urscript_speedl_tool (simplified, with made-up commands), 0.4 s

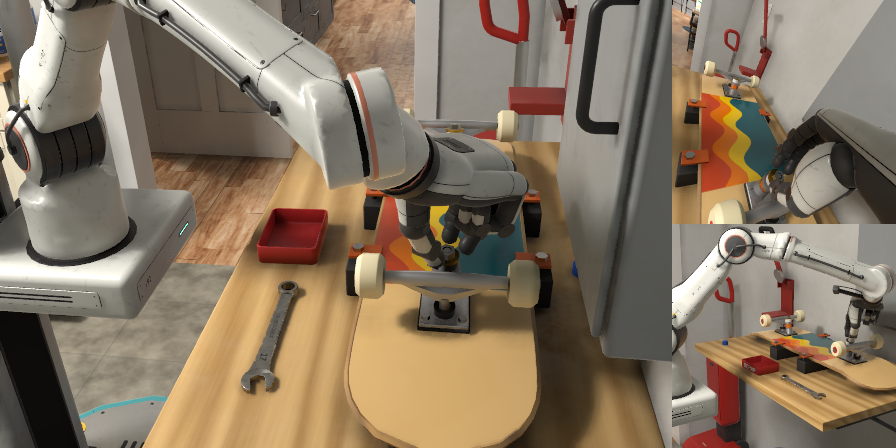R 109 432 696, 7 96 26, 75 -23 63, 18, tips 22 46 176, 34 85 177, 9 86 178, -14 61 80, -32 59 72. Base. Camera 573, -2 50 87, 100 4 0

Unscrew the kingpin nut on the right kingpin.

speedl(in_tool([0.003, -0.001, 0.003, 0.00, -0.08, 1.46]), a=5)
rq_move(223)
set_thumb([0.000, 0.000, 0.000])
set_index([0.000, -0.001, 0.001])
set_middle([0.000, 0.000, 0.000])
set_ring([0.000, 0.000, 0.000])
set_little([0.000, 0.000, 0.000])
set_base([0.000, 0.000, 0.000])
